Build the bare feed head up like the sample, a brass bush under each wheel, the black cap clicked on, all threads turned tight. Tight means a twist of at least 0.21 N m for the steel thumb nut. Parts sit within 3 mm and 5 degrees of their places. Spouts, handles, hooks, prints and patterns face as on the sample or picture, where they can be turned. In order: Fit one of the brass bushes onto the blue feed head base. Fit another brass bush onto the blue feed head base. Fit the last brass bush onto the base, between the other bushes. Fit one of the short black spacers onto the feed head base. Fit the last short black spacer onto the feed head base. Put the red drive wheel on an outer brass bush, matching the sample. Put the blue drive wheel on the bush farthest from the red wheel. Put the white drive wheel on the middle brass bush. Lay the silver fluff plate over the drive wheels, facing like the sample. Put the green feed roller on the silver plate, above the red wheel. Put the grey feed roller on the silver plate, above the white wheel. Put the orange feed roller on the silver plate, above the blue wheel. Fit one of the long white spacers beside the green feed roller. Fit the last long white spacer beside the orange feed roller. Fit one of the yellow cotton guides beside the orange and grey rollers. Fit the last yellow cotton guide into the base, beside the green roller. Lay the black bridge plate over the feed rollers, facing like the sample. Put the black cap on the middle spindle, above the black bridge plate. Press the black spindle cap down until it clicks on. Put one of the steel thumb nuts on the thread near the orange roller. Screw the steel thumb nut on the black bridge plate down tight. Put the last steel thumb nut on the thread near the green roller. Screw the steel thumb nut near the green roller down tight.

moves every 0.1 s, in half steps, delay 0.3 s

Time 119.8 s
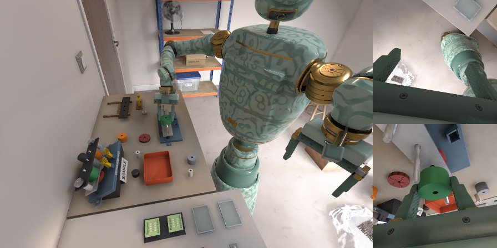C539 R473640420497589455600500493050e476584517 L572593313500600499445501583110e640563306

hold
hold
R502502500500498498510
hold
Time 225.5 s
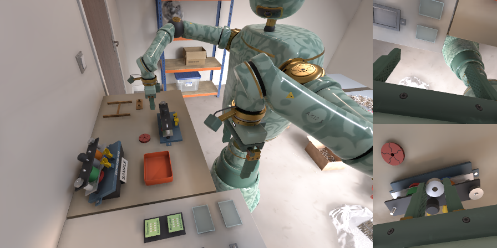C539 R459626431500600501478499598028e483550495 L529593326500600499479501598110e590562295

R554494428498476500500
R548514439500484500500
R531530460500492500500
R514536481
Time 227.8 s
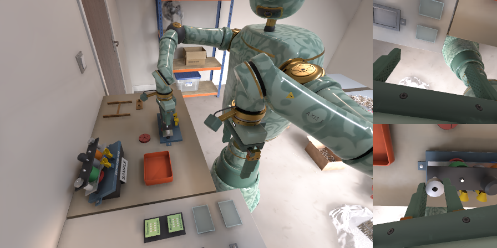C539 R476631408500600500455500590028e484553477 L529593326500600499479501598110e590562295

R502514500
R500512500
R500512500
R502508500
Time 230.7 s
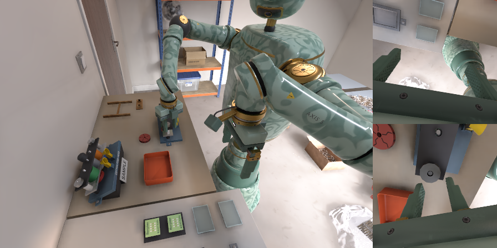C539 R480635403500600500580500560037e489543465 L529593325500600499479501598110e590562295

hold
hold
R500500502
hold
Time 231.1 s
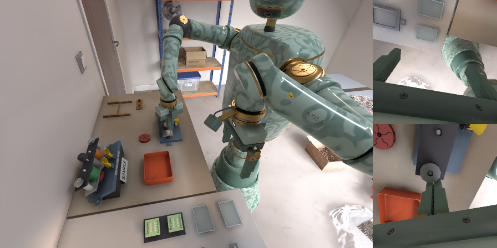C539 R480635403500600500580500560000e489543465 L529593325500600499479501598110e590562295

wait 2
R490500498
R480500496
R477500495
R476500499
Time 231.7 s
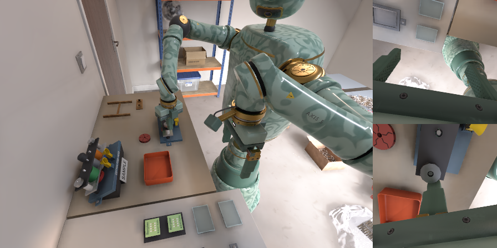C539 R479635403500600500580500560000e489544465 L529593326500600499479501598110e590562295

R474500505
R477500513
R479500520
R485500523
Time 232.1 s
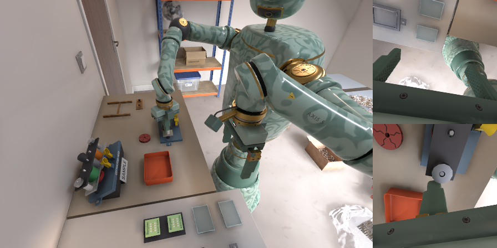C539 R475635402500600500580500560000e489546464 L529593325500600499479501598110e590562295

R489498524
R489498524
R493498525
R497498526
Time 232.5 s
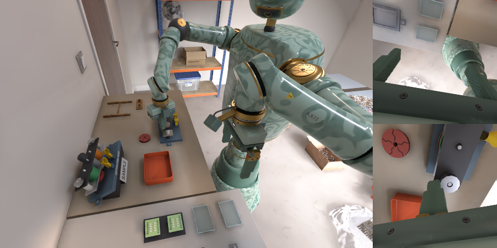C539 R471635405500600499580500560000e488547468 L529593325500600499479501598110e590562295

R507498526
R514498521
R519498518
R521498515
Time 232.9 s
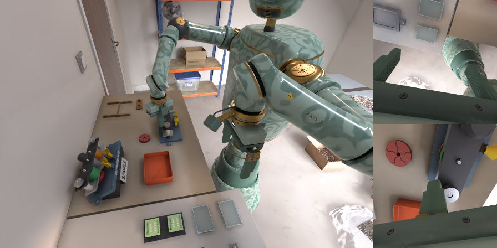C539 R470635410500600500580501560000e487546472 L529593326500600499479501598110e590562295

R522498513
R522498513
R525498509
R523498505
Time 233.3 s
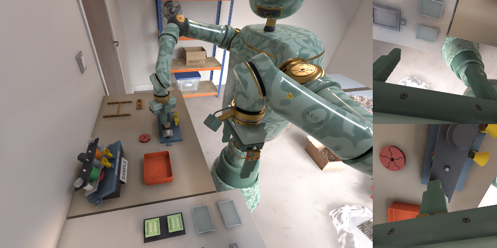C539 R473635414499600500580500560000e487543474 L529593326500600499479501598110e590562295

R523500497
R522500490
R522498484
R517498479
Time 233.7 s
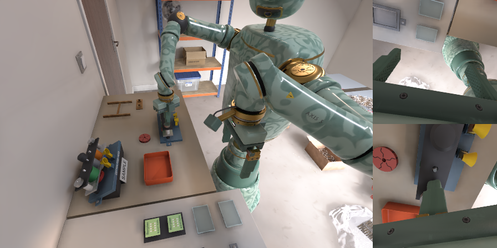C539 R477635415500600500580500560000e487541475 L529593326500600499479501598110e590562295

R515498477
R513500476
R509498477
R505500477
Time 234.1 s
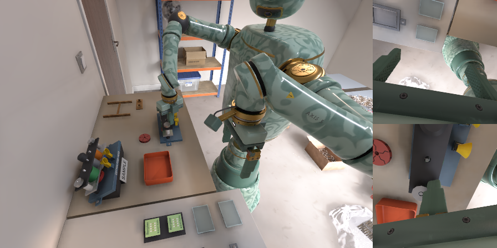C539 R481635412500600501580500560000e488541472 L529593326500600499479501598110e590562295

R497500475
R489498477
R481498482
R479498485
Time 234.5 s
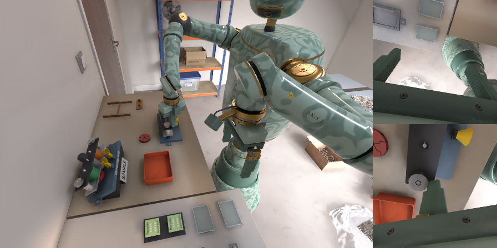C539 R483635407500600500580499560000e489542468 L529593326500600499479501598110e590562295

R476498487
R475500491
R475500493
R474500497
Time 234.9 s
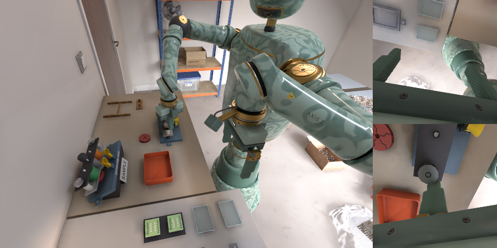C539 R480635403501600500580499560000e489544465 L529593325500600499479501598110e590562295

R474500505
R477500513
R479500520
R484500525
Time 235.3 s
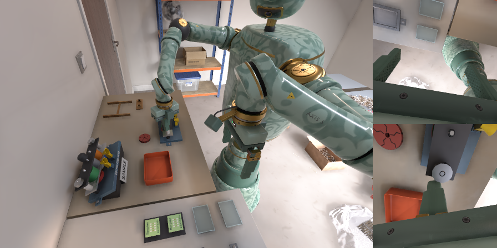C539 R475635402501600500580500560000e489547465 L529593325500600499479501598110e590562295

R487500524
R489500524
R491500525
R496500528
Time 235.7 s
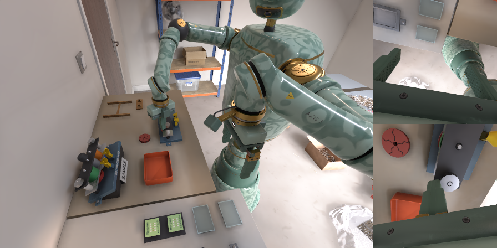C539 R471635405500600499580500560000e487547468 L529593325500600499479501598110e590562295

R504500528
R513498523
R518498520
R521498517
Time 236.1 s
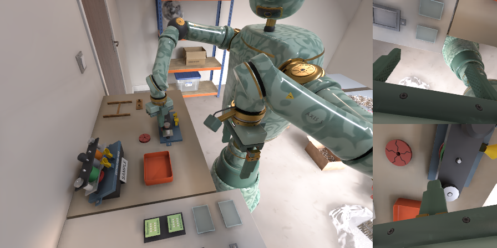C539 R470635410500600499580501560000e487546472 L529593326500600499479501598110e590562295

R521498515
R524498511
R525500509
R523500505
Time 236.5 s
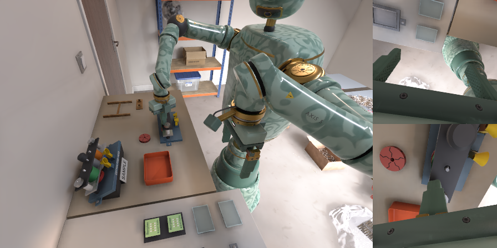C539 R473635414500600500580500560000e487544475 L529593326500600499479501598110e590562295

R525500497
R522500490
R520498484
R517498479
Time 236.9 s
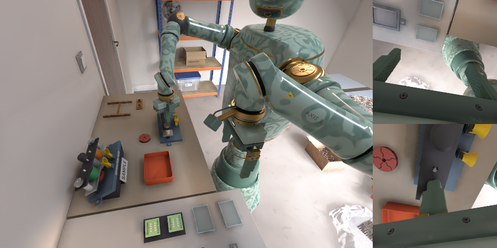C539 R477635415500600500580500560000e487542475 L529593326500600499479501598110e590562295

R515498479
R513498478
R509498477
R505500477
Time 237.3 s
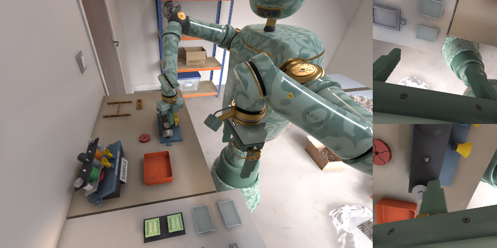C539 R481635412500600500580500560000e488541472 L529593326500600499479501598110e590562295

R497500475
R489498477
R482498480
R481498484
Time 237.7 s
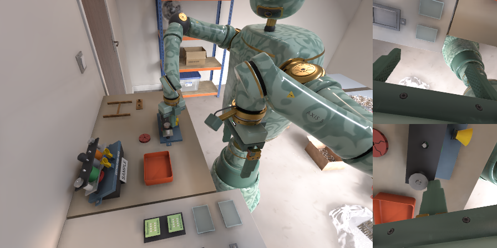C539 R483635407500600500580499560000e489542468 L529593326500600499479501598110e590562295

R488498491
hold
hold
R500500502
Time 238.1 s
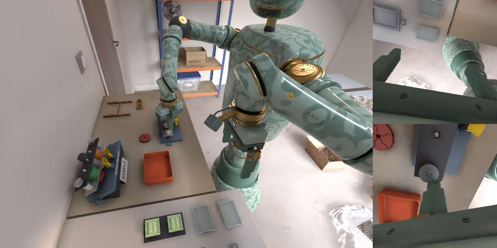C539 R480635404500600500580500560000e489544466 L529593325500600499479501598110e590562295

R500500502500500500537
hold
hold
hold
R500500502
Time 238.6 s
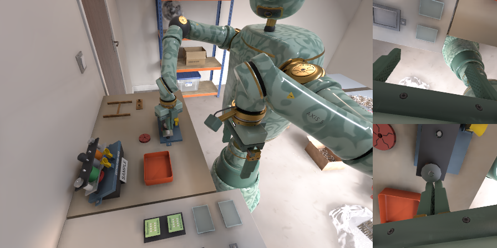C539 R480635404500600500580500560034e489544466 L529593325500600499479501598110e590562295

R494500511
R486500519
R483498523
R487498522500496500500
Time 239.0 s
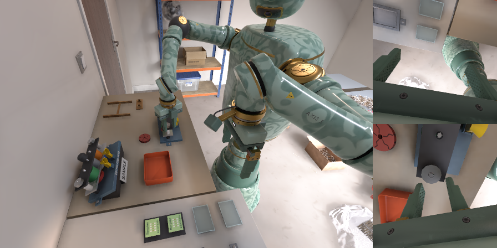C539 R479635405500600500580500560037e488544467 L529593325500600499479501598110e590562295

R493500513500476500500e497498512
R499500504500452500500e496506507
R500500500500426500500
R500500500500406500500
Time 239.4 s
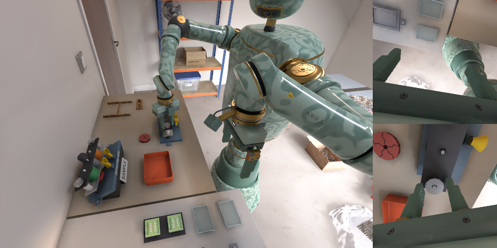C539 R476635409500600500575500566037e487544470 L529593326500600499479501598110e590562295

R500500502500396500500
R502500500500394500500
R502500500500396500500
R502500500500396498500
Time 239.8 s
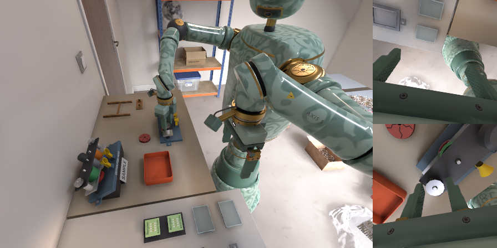C539 R476635409500600500521500598037e485550474 L529593326500600499479501598110e590562295

R500500500500396498500
R500500500500394500500
R502500500500394500500
R502498500500396500500
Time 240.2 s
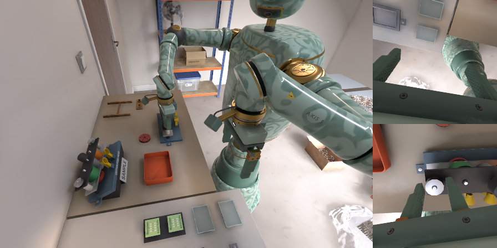C539 R476635409500600500446500584037e484557477 L529593326500600499479501598110e590562295

R500498500500396500500
R500500500500394500500
R502500500500396500500
R502500500500396500500
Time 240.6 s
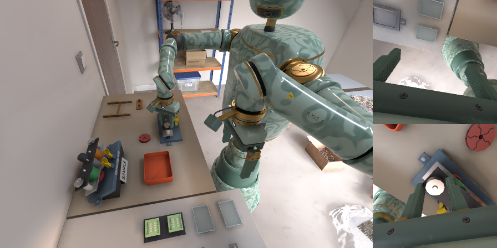C539 R476635409500600500402500522037e483564479 L529593326500600499479501598110e590562295

R500500500500394500500
R500500500500394500500
R500500500500396500500
R502500500500396500500
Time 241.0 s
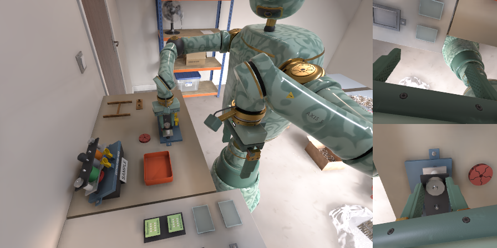C539 R476635409500600500415500447037e483570480 L529593326500600499479501598110e590562295

R502500500502396500500
R502498500502394500500
R500498500500394498500
R500500500500396498500
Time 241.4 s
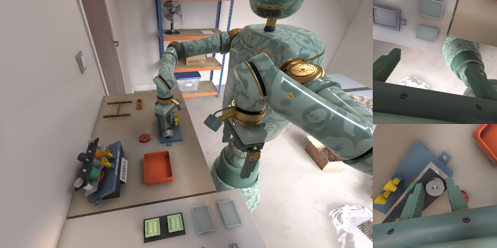C539 R476635409500600500477500403037e484575481 L529593326500600499479501598110e590562295

R500500500500396500500
R502500500500394500500
R502500500500394500500
R502500500500398500500
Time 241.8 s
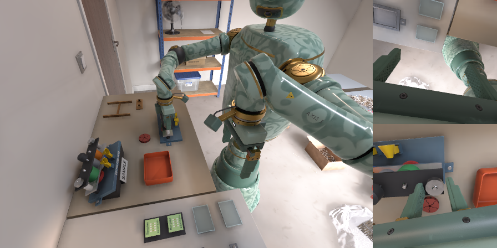C539 R476635409500600500552500415037e485580481 L529593326500600499479501598110e590562295

R502500500500416498500
R500498500500436498500
R500498500500464500500
hold
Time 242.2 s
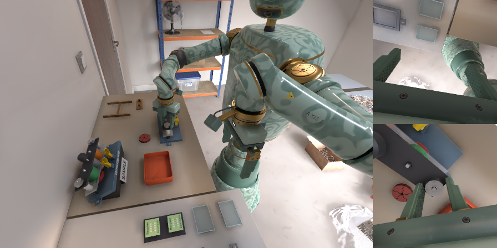C539 R476635409500600500596500471037e486585481 L529593326500600499479501598110e590562295

hold
R500500500500500500480
hold
hold
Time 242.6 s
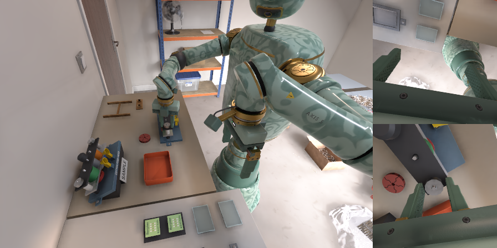C539 R476635409500600500599500486037e486586480 L529593326500600499479501598110e590562295

hold
R502500500500504500500
R502500500500524500500
R502500500498550500500
R502500500498576500500
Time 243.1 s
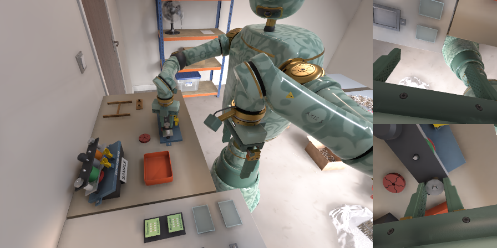C539 R476635409500600500599500486029e486586480 L529593326500600499479501598110e590562295

R502500500500594500500
R502500500500602500500
R504500501500604500500
R504500501500604502500
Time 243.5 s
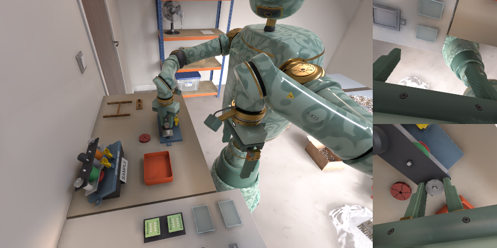C539 R476635409500600500584500446029e485582481 L529593326500600499479501598110e590562295

R504498501500604502500
R504498501500604500500
R502498500500604500500
R502498500500604500500
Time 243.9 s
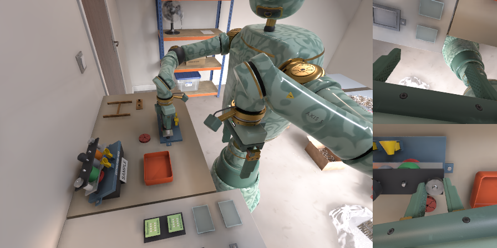C539 R476635409499600499523500403029e484577481 L529593326500600499479501598110e590562295

R502498500500604500500
R502498500500604500500
R502498500500604502500
R502498500500604502500
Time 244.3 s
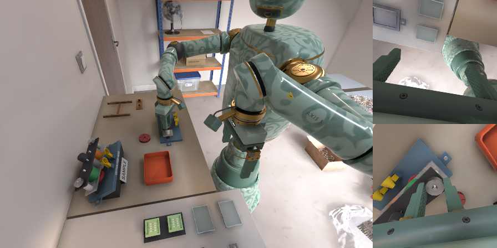C539 R476635409500600500449500414029e483572480 L529593326500600499479501598110e590562295

R502498500500604502500
R502498500500604502500
R502498500500604502500
R502498500500604502500
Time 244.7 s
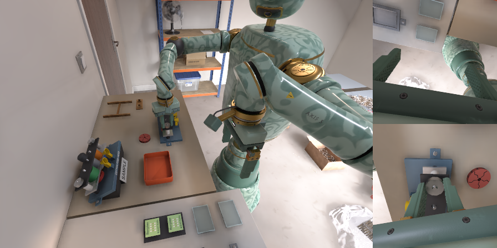C539 R476636409500600500403500474029e483566479 L529593326500600499479501598110e590562295

R502498500500604502500
R500498500500604502500
R500498500500604502500
R500496500500606500500
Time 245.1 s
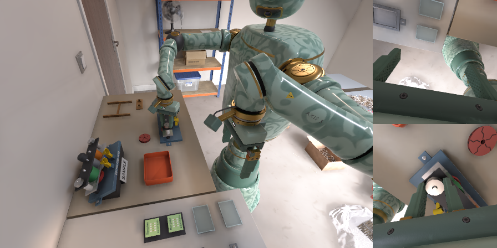C539 R476636409500600500413500549029e483561478 L529593326500600499479501598110e590562295

R500496502500606500500
R500496500500608502500e508462483
R500498502502604502500
R502498502502586500500
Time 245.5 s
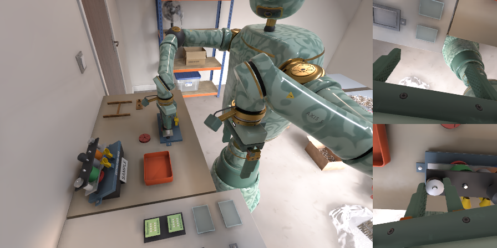C539 R476636408500600500470500596030e484555476 L529593326500600499479501598110e590562295

R500498502500566500500
R500498502500538500500
hold
hold
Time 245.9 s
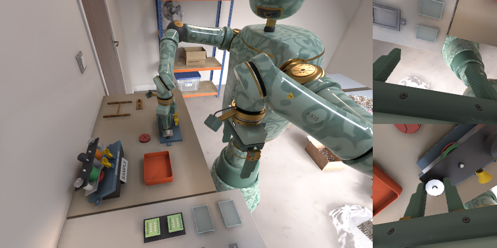C539 R476636408500600500537500593030e486549473 L529593325500600499479501598110e590562295

R502498502500516500500
R502498502500530500500
R502498502502522500500
hold
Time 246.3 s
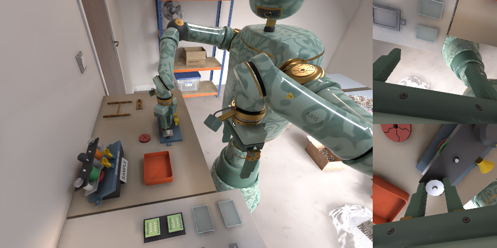C539 R476636408500600500548500588029e486548473 L529593325500600499479501598110e590562295

hold
R500498502500504500510
R500498502500502500509
hold
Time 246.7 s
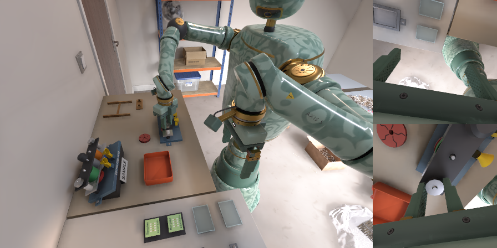C539 R476636408500600500558500582028e486547472 L529593325500600499479501598110e590562295

hold
R502496500500502500508
R502478500
R502456500500500500523
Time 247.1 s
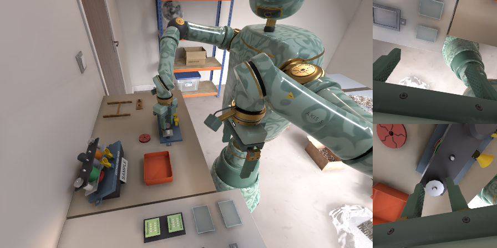C539 R476635409500600500559500581037e486547472 L529593326500600499479501598110e590562295

R508432502
R518418504500500500512
R537418508
R553430511
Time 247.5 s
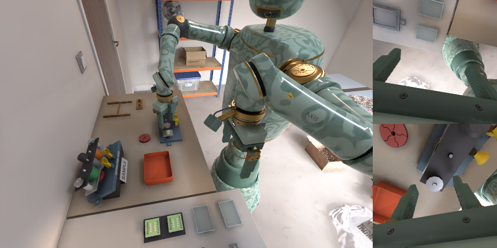C539 R476629409500600500559500581068e487541474 L529593326500600499479501598110e590562295

R551450511
R537468508
R520486504
R506496501
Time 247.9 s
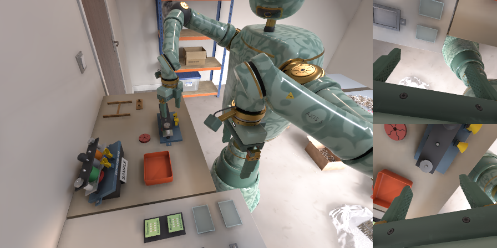C539 R485613410500600500559501581081e491529478 L529593326500600499479501598110e590562295

hold
hold
hold
hold
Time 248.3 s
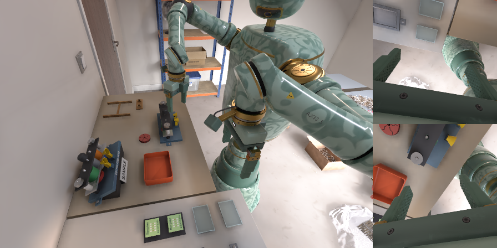C539 R488610411500600500559500581081e492528478 L529593326500600499479501598110e590562295

hold
hold
hold
hold
